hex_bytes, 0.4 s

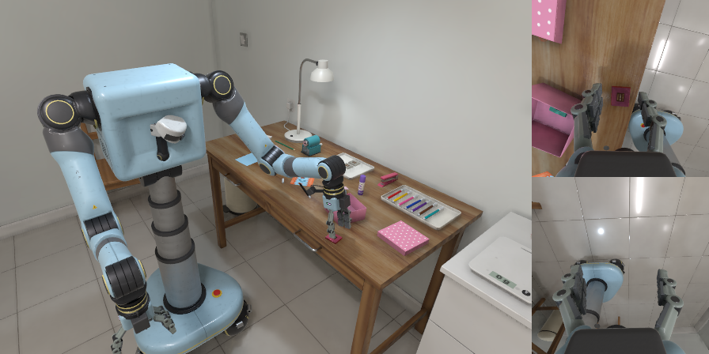R -302 735 479, -3 100 4, -82 0 -57, 104. L 233 708 852, 17 98 -10, -70 5 -71, 58. Camera 755, -1 50 86, 100 1 0

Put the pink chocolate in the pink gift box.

8008008008008008000007B88048F3800800800703
